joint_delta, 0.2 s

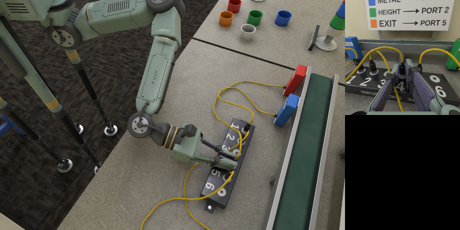R joints -1 109 110 111 158 84 -114, 757 -418 59, 95 -26 -18, -26 -97 0, 14. Torso joints 571. Camera 633 -666 634, -5 55 -83, 100 6 -1

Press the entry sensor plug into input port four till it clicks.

R497503494500484494509486
